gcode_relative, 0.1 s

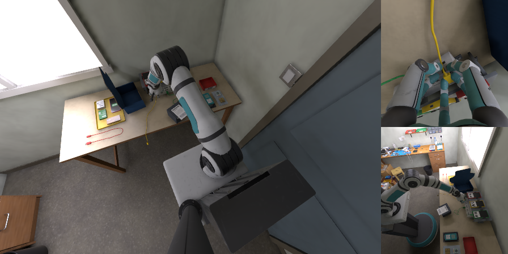R 779 82 910, 50 -3 -87, 87 -5 50, 27, tips 0 -21 146, 20 -6 146, 13 17 147, -13 17 147, -20 -6 146. Base. Camera -2 159 1692, 42 -21 -89, -44 -90 0

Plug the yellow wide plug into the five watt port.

G91 G1 X0.0 Y0.0 Z0.0 A0.0 B0.0 C0.0 S12.2
